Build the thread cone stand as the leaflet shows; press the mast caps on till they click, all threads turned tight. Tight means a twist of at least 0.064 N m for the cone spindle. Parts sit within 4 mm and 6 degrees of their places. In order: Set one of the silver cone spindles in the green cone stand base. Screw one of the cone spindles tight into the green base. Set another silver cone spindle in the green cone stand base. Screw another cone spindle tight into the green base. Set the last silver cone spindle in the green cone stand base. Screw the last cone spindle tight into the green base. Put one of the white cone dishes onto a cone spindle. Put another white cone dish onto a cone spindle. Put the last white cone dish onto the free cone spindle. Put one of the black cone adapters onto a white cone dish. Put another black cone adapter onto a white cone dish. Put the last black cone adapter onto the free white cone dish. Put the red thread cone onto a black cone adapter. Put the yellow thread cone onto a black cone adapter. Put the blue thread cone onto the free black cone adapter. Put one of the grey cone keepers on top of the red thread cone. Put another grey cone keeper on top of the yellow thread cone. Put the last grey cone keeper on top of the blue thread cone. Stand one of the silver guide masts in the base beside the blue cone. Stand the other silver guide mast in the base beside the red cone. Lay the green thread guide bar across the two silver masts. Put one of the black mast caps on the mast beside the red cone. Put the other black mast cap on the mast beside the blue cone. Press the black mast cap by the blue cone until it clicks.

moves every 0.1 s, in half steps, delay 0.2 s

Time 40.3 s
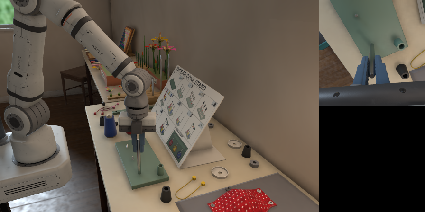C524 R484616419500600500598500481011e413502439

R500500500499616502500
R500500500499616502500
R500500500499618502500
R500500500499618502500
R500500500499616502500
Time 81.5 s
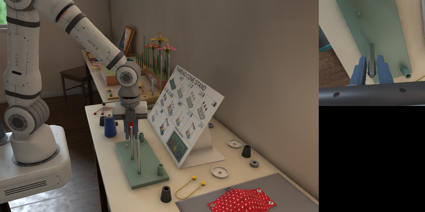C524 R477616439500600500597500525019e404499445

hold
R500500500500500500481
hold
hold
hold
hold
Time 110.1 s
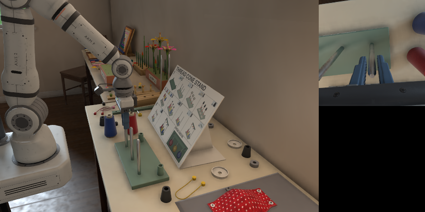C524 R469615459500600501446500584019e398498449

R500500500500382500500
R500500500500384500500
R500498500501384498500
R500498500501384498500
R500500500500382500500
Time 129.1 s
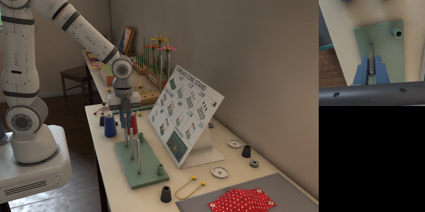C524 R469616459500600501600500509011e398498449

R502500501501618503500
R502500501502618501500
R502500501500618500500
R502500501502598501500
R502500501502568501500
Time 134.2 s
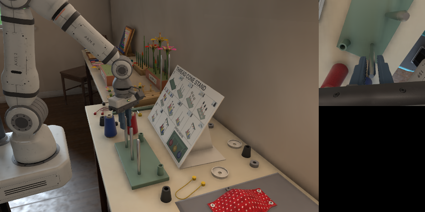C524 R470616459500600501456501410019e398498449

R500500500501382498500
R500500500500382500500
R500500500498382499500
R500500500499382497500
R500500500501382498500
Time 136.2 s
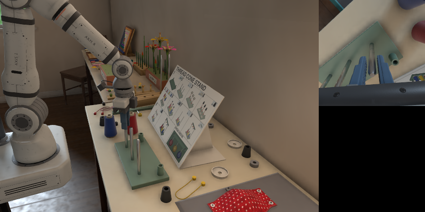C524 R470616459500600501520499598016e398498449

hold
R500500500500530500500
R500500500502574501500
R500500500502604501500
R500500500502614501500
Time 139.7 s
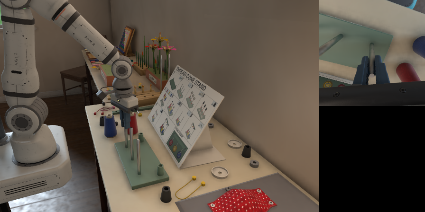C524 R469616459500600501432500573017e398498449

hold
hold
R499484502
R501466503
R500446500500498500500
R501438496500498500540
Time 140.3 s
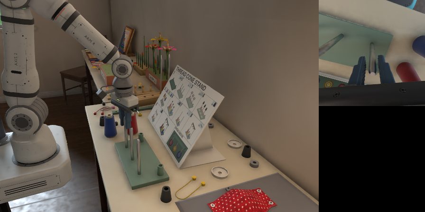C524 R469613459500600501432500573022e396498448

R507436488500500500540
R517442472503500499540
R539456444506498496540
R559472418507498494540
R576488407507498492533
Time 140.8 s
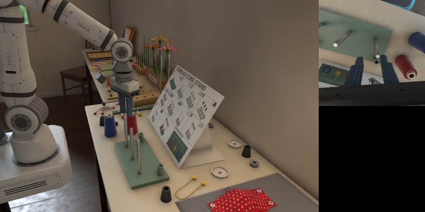C524 R473598453502600503431499572039e389498447

R589502408509496488500
R601512417511496487500
R608518426511496487500
R615526439511496487500
R618530449512496485500
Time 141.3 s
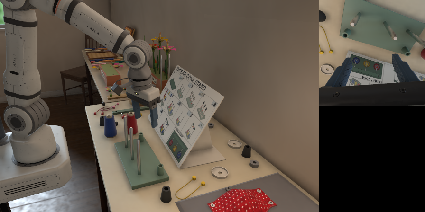C524 R496598431510599512429499570072e408500442

R624536462512496485500
R626540473512496485500
R627546489512496485500
R623552498513496488500
R619560507511496487500
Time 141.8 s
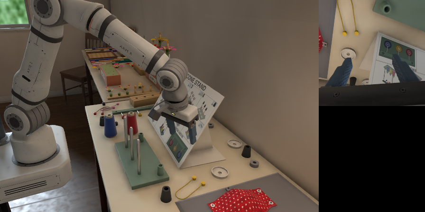C524 R526607422521595523426500567072e434511432

R614566516511496489500
R592570523508498490500
R569572522507498492500
R541558516
R520540510503500497500
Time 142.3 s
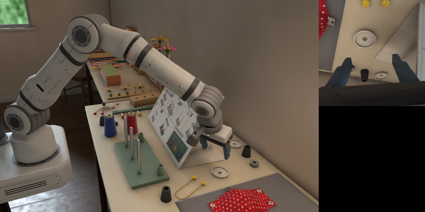C524 R551623425527591532424500565072e455529428

R504520506
R499508502
hold
hold
R500512500
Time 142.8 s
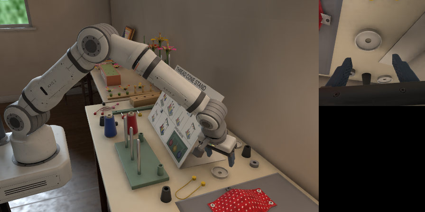C524 R554629426528590533424500565072e459532428

R503526499
R504544495
R506552496
R503546497
R501536498
R498518499
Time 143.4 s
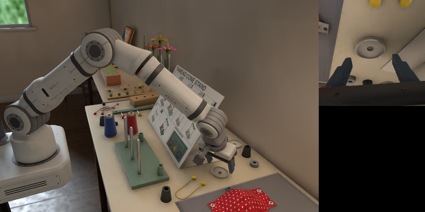C524 R555638425528590534424500565072e463537426

hold
R500500500
R500498500500500500480
hold
hold
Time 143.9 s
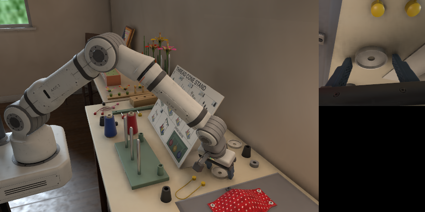C524 R555641425528590533424500565072e463538426

R500500500
hold
hold
hold
R500500500500500500495
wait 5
R500484500
R499466497
R487434491500504500500
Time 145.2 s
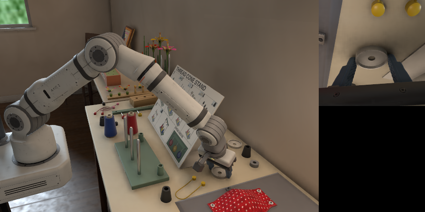C524 R555641425528590534424500565057e463538426

R470412482500506500500
R448400474500510500500
R426406469500512500500
R410416467500516500500
R400424470500516500500
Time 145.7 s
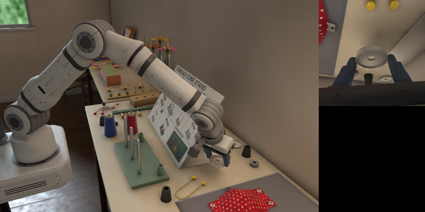C524 R547622421530590532427500569057e449523427

R393434476499516502500
R389442483499516502500
R384448490499518502500
R381454497499516502500
R378462505501516503500
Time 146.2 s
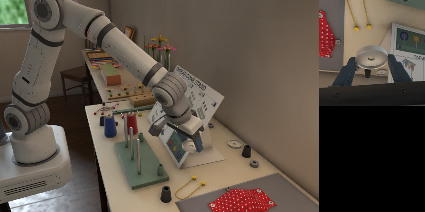C524 R521605415535590527438500579057e423506431

R379470514501514503500
R391484522499512502500
R407498524499508502500
R439512519
R466516510502502501500
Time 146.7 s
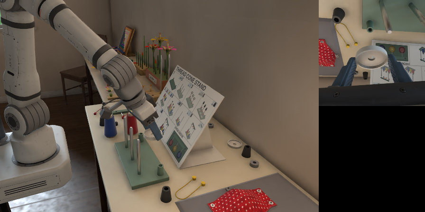C524 R492597418538590522449500586057e396498442

R489514506
hold
R500500500
hold
R500500500
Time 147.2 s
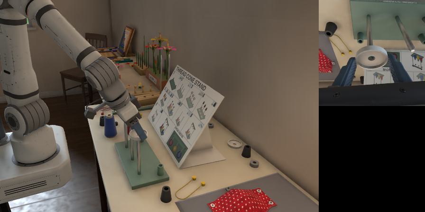C524 R486600420538590522450499587057e393498443

R499508497498500499500
R498516495
R498522495
R499526497
R500538500
R499552502
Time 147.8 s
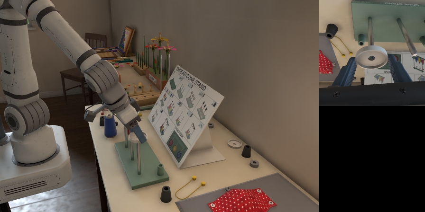C524 R485604419538590522450500587057e395498442

R500564500
R498572499
R498576499
R498578499
R498576499
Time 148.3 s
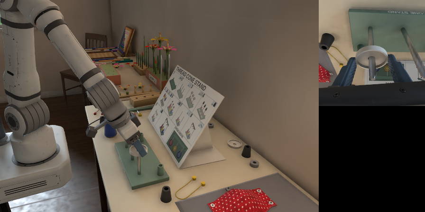C524 R485620420538590522450500587057e406500436

R498570499
R498556499
R497538501
R497520501
hold
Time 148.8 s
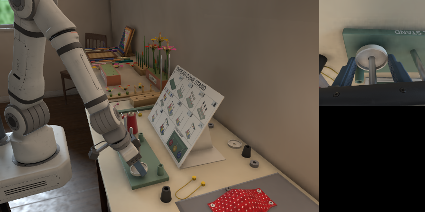C524 R485636419539590522450500587057e419505429

R498502499499500502500
hold
hold
R500500500500500500500
hold
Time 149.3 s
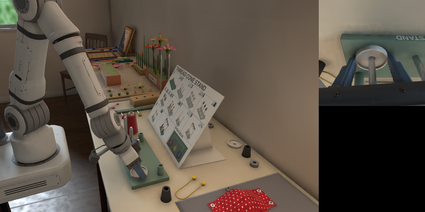C524 R485637420538590521450501587057e420505429

hold
hold
R500498500500500500511
hold
hold
R500500500
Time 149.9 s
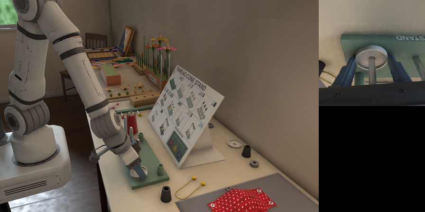C524 R485637420538590521450501587057e420505429

hold
hold
hold
R500482500500498500500
R499464502500494500500
R499442504500478500500
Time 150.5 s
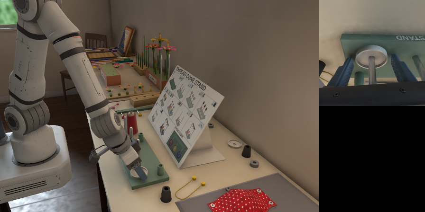C524 R485637420538590522450500587068e419505430

R497430507500460500504
R498416512500444500500
R493412519500434500500
R491412522502428501500
R490418526502424501500
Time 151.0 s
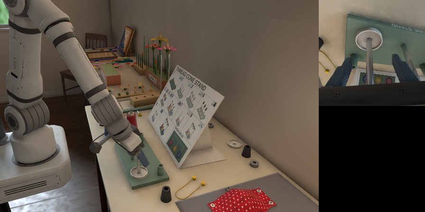C524 R484618422528590533422501563072e409501434

R490420532502418501500
R488424538500414500500
R487428544502410501500
R486432548502406501500
R486436553502404501500
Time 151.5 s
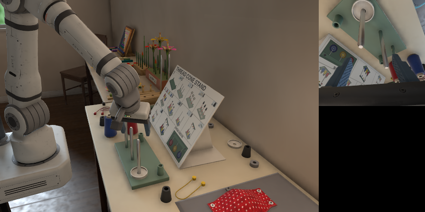C524 R481599429502590543400501503072e407500438

R487442555502404501500
R489448558502402501500
R493454557502402501500
R495460558500402500500
R497464559500402500500
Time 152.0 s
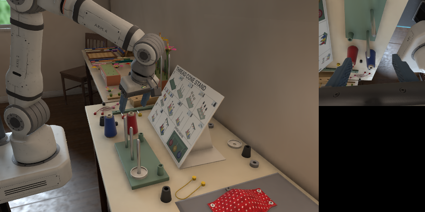C524 R478584443468590530432500427072e411501443

R499468559500402500500
R502472561502402501500
R504476562501404503500
R508478563500404500500
R512480564500402500500
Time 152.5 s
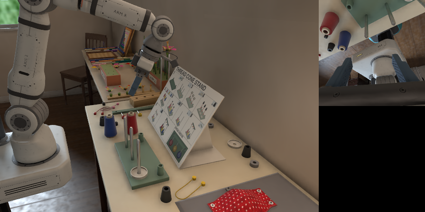C524 R478576458457590495512500401072e414502451

R514480565500402500500
R519484567502402501500
R520486570502402501500
R521488573500402500500
R524488578500404500500
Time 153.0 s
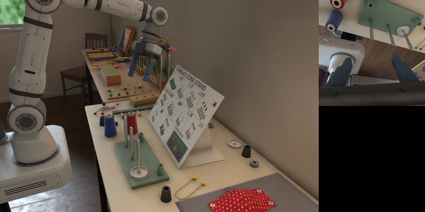C524 R481571475476590464583500445072e412502460

R526492583500404500500
R529494586502404501500
R529496591502404501500
R532496594503406499500
R534498601501408498500
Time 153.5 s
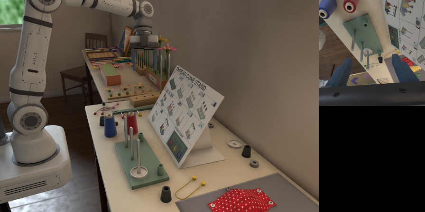C524 R488569495511590457596501527072e408502465

R538502607500410500500
R542506615502414501500
R545512618502424501500
R548520619503450499500
R555528618503478499500
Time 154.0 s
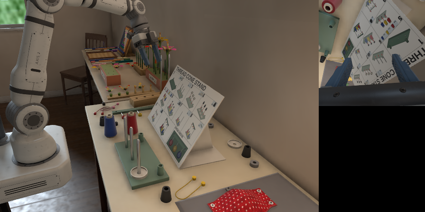C524 R497569522538590478549501587072e411504472

R561542614
R565556604
R564576589
R563592569
R555610547
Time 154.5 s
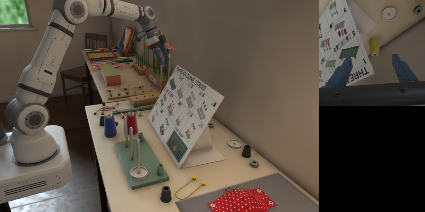C524 R512578551541590485534500594072e427520493

R547622529
R535630514
R524628505500500500500
R513614501
R506596500
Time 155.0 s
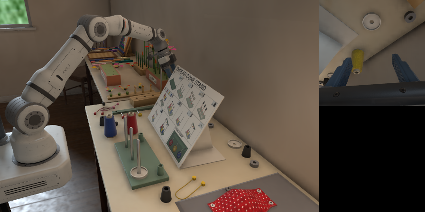C524 R524611561541590484535501594072e439535504

R503572499
R501554498
R501530498
hold
hold
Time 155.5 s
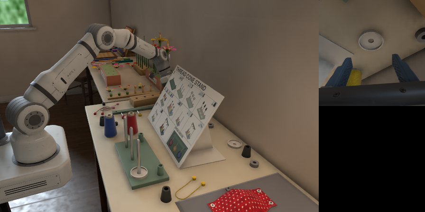C524 R525628561541590484534501594072e442541507

hold
hold
R502512501
R504524500
R510542497
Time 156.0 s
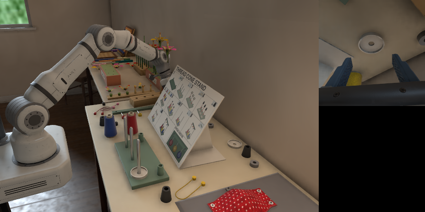C524 R525630561541590485534500594072e442542507

R510550495
R508548497
R503536499
R500518500
hold
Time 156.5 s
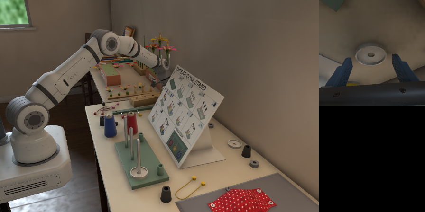C524 R527640560541590484534501594072e445547509

hold
R498500499500500500480
hold
hold
R500498500
hold
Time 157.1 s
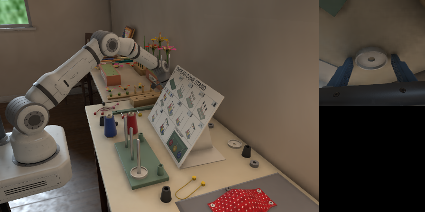C524 R527641560541590485534500594058e445547509

hold
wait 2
R500484500
R494464500
R468440499
R439430496
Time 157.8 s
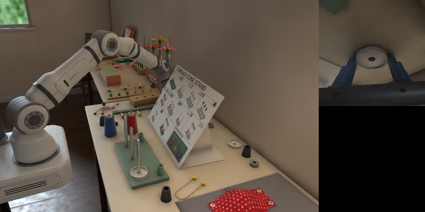C524 R527638560541590485534500594057e445546509

R409428491
R392436486
R382444478
R380450471
R382454461
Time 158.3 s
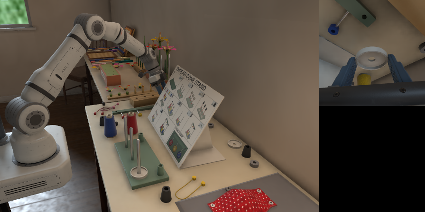C524 R505622558542590485534500594057e429526502

R383456453499504502500
R387458442499516502500
R394460431499532502500
R402462420499548502500
R412466411499562502500
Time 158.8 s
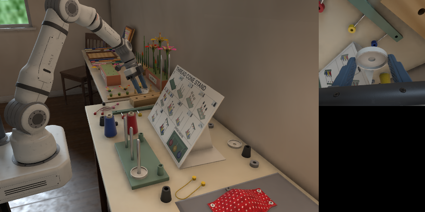C524 R476611545540590481544500590057e411510488

R427468401497572501500
R437470396497580501500
R452472391499584502500
R463474389500584500500
R478478389497586501500
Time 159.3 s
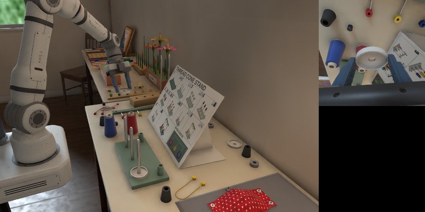C524 R457602517518590461591500542057e403503475

R486482392497586501500
R499484392499586502500
R507486393500586500500
R517490393498584499500
R525492396497582501500
